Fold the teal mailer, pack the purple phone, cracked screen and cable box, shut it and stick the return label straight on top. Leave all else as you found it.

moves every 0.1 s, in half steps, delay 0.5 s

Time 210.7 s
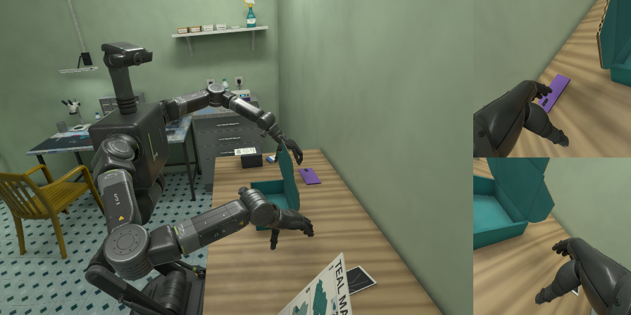C526 R529652405506599511589490544096t515489623i521604624m504604626r488605622l473600604e434611357 L552657541501600500406501535096t515511624i521396625m504395625r487395622l473400604e467582591

R527502484503540500500 L538500473500480497500
R527504484503538500500 L511498491
R527502487504538499500
R525502485504540499500
R527504484503540500500 L497498503500500500500
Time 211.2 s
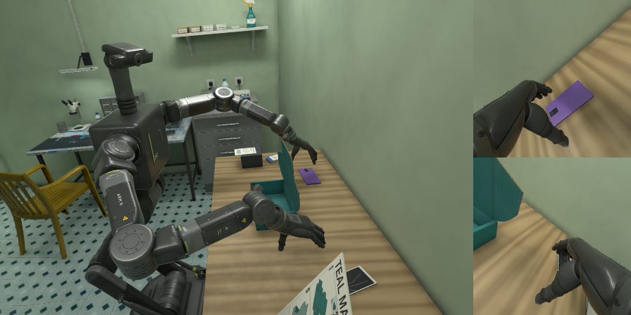C526 R537653400510599512599489512096t515489623i521604624m504604626r488605622l473600605e436613359 L569659538501600500400501502096t515511624i521396625m504395625r487395622l473400604e478585573

R528504483503538500500
R527504484503538500500
R527502484503538500500
R527502487503538500500 L497498500
R527502484503538500500
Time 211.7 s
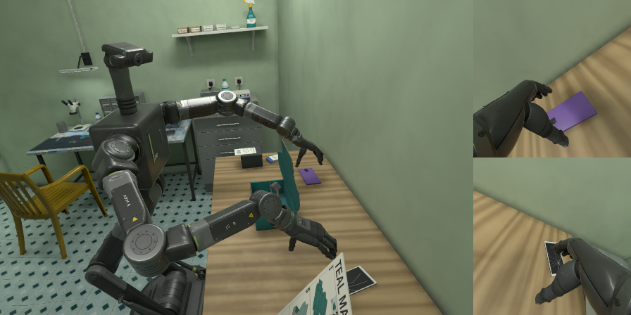C526 R544655395514598512597489477096t515489623i521604624m504604626r488605622l473600605e441616363 L574659534502600500400502493096t515511624i521396625m504395625r487395622l473400604e481587566

R527504484503540500500
R527502484503540500500e539498538
R528502485503538500500e540494539
R527504484503538500500
R527504484503538500500
